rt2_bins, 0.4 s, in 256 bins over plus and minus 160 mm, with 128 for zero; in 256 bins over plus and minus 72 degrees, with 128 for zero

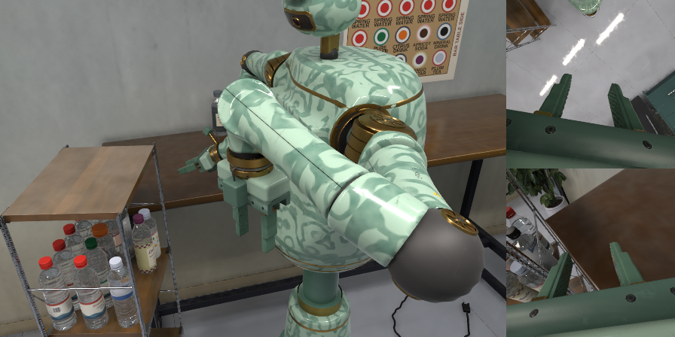R 300 -485 1167, 78 -43 -45, -50 -87 -4, 52. L 252 288 1429, -1 1 -100, -47 88 1, 50. Base. Camera 379 815 1839, -21 -86 -47, -97 25 -3

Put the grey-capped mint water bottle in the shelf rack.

0 97 43 146 129 132 102 129 128 128 128 128 128 128 139 128 128 128
